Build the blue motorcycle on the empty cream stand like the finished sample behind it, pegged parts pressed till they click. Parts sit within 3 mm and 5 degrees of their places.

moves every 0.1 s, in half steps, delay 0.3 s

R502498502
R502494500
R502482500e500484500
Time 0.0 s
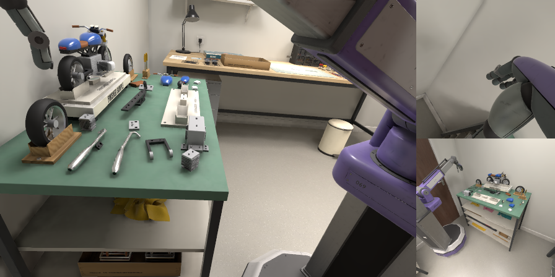C528 R447512306500600500412500452093t515490622i521603619m504605623r487605619l472601598e493471327

R502466502e500468500
R500452502e498454502
R500444502e498446502
R502440500e500442500
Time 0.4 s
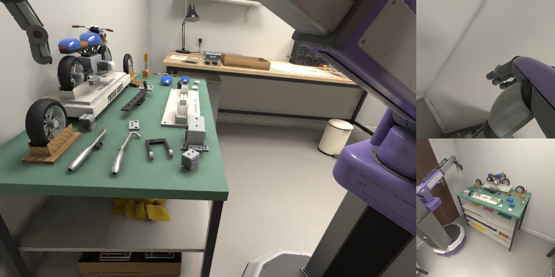C528 R448509306500600500412500452093t515490622i521603619m504605623r487605619l472601598e493470327

R502444502e500446500
R502450502e500452500
R502454502e500456500
R502454500e500456500
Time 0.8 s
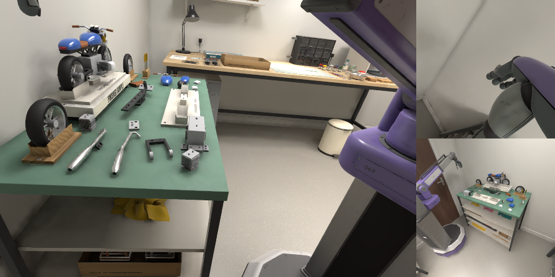C528 R448498306500600500412500452093t515490622i521603619m504605623r487605619l472601598e493459327

R502456500e500458500
R502462502e500462500
R502474502e500474502
Re500490500
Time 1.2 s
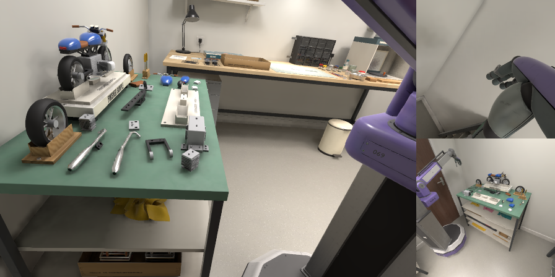C528 R448488306500600500412500452093t515490622i521603619m504605623r487605619l472601598e493449327

hold
hold
hold
hold
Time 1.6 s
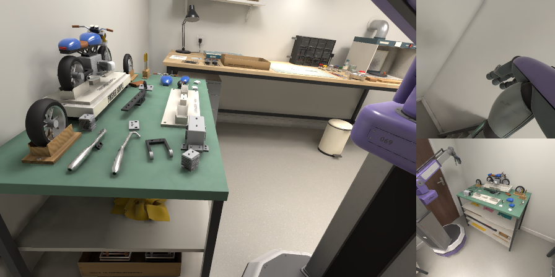C528 R448485306500600500412500452093t515490622i521603619m504605623r487605619l472601598e493443327

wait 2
Ri501500500m501500500r500487503l500496502
Ri502500500r500461499l501477507
Rm502500500r502436478l506449499
Ri502500500r503442462l509441480
Rr503464461l508454468
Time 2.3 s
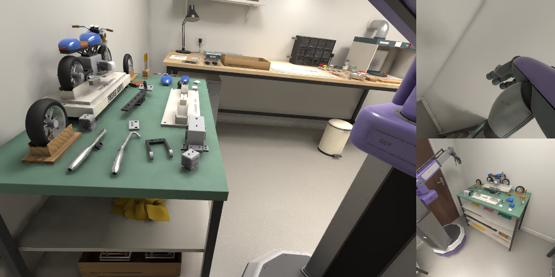C528 R448484306500600500412500452093t515490622i521603619m504605623r487603620l472601599e493443327

Rr502487475l505479475
Rl503494488
Rr501499496l502499497
Rr500499498l502499498 B498497498
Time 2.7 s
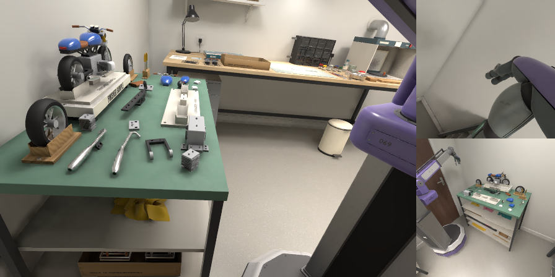C528 R448484306500600500412500452093t515490622i524603619m506605623r490535590l479540587e493443327

Rl502499498 B494491494
Rl501499497 B489484489
Rr500500499 B484477484
B479470479
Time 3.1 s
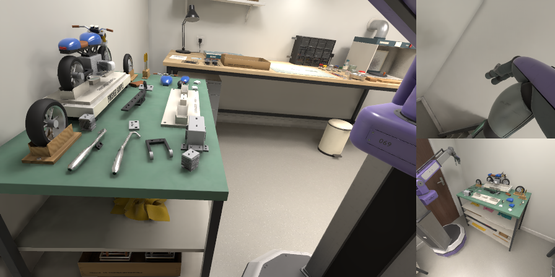C528 R448484306500600500412500452093t515490622i524603619m506605623r491532579l481533575e493443327

Rl502500498 B474464474
R500498504 B470459470
Rl501500499 B467455467
B465451465
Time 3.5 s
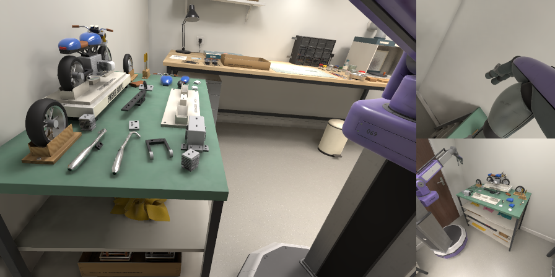C528 R447484326500600500410500457093t515490622i524603619m506605623r491531578l481532572e493443346

B463448463
B461447462
B460446461
B461446461
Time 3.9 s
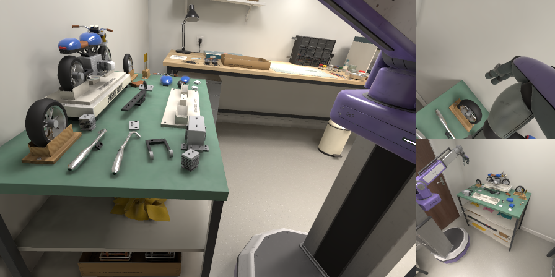C528 R448484369500600500406500466093t515490622i524603619m506605623r491531578l481532571e496443383

B462448462
B463450464
B466453467
B470457470
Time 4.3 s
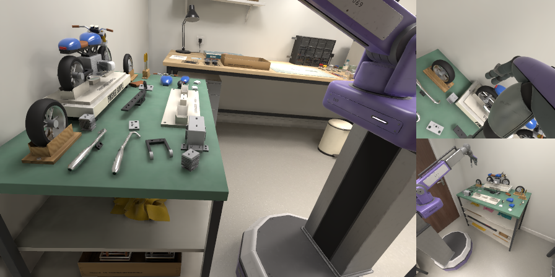C528 R456484420500600500403500477093t515490622i524603619m506605623r491531578l481532571e505443428

B474463473
B477468477
B481474481
B486481486
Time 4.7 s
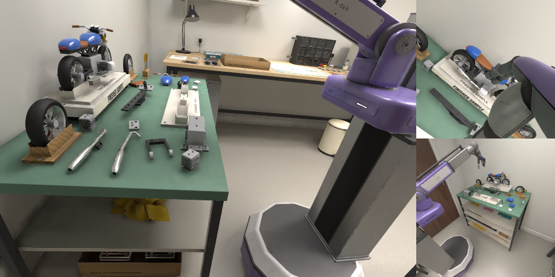C528 R467484463500600500401500487093t515490622i524603619m506605623r491531578l481532571e517443466

B492488491
hold
hold
hold
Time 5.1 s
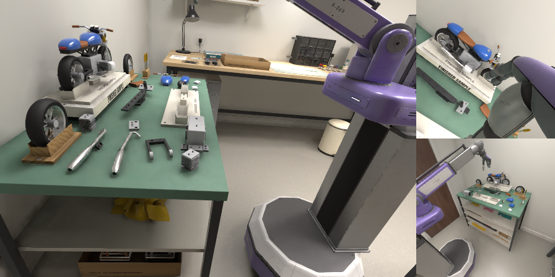C528 R476484487500600500400500493093t515490622i524603619m506605623r491531578l481532571e525443487

hold
hold
R509510478t500502500i500499500m500498500
R518526449t500505500i500496501m500495500
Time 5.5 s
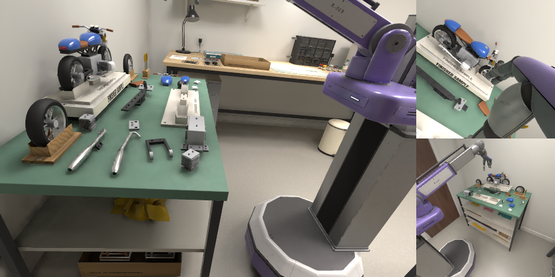C528 R476484489500600500400500493093t515490622i524603619m506605623r491531578l481532571e526443489

R527542419t500509500i500493502m500492500
R532550403t500510500i500491503m500490500
R536554394t500511500i500491503m500489500
R536556392500502500500t500511500i500491502m500488500
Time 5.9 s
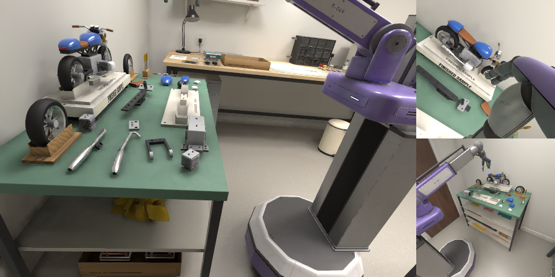C528 R478487484500600500400500493093t515492622i524602619m506603623r491531578l481532571e528446485

R536554392t500504500i500491501m500495500
R536556392t500502500i500496501m500495500
R534554393t500501500i500497500
R534556393
